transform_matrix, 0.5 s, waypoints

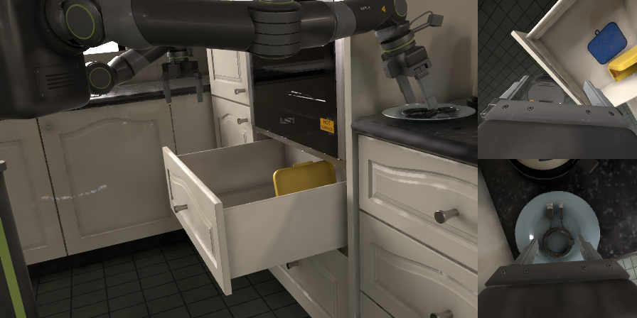R 419 -809 944, 19 -33 -92, -86 -52 0, 79. L 593 -91 936, 0 0 -100, 0 -100 0, 110. Camera -586 -838 1109, 87 42 -27, 41 -91 -9
right matrix: 0.478 -0.857 0.194 0.419 -0.791 -0.516 -0.329 -0.809 0.382 0.004 -0.924 0.944; gripper: 0.079
left matrix: 1.000 0.003 -0.003 0.593 0.003 -1.000 0.001 -0.091 -0.003 -0.001 -1.000 0.936; gripper: 0.110

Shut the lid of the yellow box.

right matrix: 0.478 -0.856 0.195 0.419 -0.791 -0.516 -0.329 -0.809 0.382 0.004 -0.924 0.982
left matrix: 1.000 0.003 -0.002 0.593 0.003 -1.000 0.000 -0.091 -0.002 0.000 -1.000 0.936
